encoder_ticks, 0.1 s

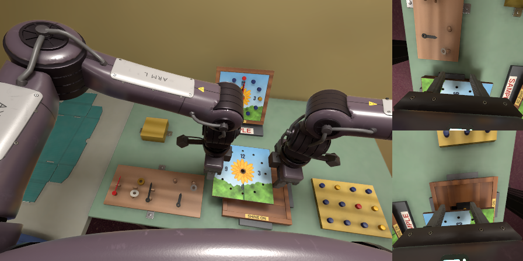R joints 101 63 -121 129 -71 -10 71, 341 -246 96, 1 -2 -100, -99 14 -1, 60. L joints 94 2 -109 99 -72 2 89, 367 -50 97, -1 2 -100, 99 -14 -1, 60. Torso joints 761. Base. Head 0 56. Camera 127 -3 659, 55 0 -83, 0 -100 0
3192,2761,674,3515,1242,1930,2859,60,3120,2067,805,3170,1232,2066,3057,60,761,0,0,2048,2047,2686

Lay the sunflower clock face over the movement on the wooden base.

3206,2855,657,3539,1241,1924,2787,60,3135,1994,798,3148,1261,2080,3109,60,760,0,0,2048,2048,2686
